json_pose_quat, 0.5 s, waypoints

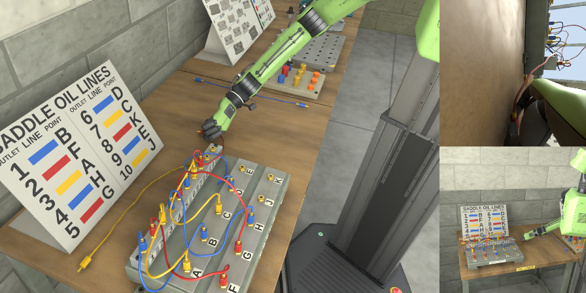R 351 -512 3, 57 -55 -61, 69 72 0, 3, tips 17 34 106, 18 60 108, 7 44 68, -10 42 60. Base. Camera 906 168 706, -52 -55 -65, -74 67 3
{"arm": {"position": [0.351, -0.512, 0.003], "rotation": [0.409, 0.337, 0.832, -0.164], "gripper": 0.003, "thumb": [0.017, 0.034, 0.106], "index": [0.018, 0.060, 0.108], "middle": [0.007, 0.044, 0.068], "ring": [-0.010, 0.042, 0.060]}, "base": [0.000, 0.000, 0.000]}

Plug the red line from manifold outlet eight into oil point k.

{"arm": {"position": [0.348, -0.458, 0.046], "rotation": [0.336, 0.349, 0.869, -0.100], "gripper": 0.000, "thumb": [0.019, 0.045, 0.100], "index": [0.021, 0.047, 0.102], "middle": [0.007, 0.044, 0.063], "ring": [-0.010, 0.043, 0.056]}}
